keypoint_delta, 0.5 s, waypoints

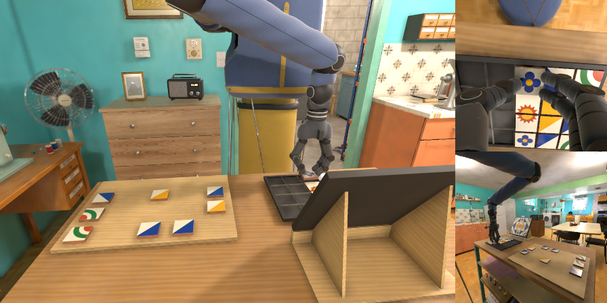R 280 387 757, 0 100 -1, 100 0 9, 28, tips 0 -26 176, 15 25 178, -15 24 178. Camera 1296, -1 39 92, 100 2 0

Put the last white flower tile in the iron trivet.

R500509499515499501485499498t500515495i500489497m500489497
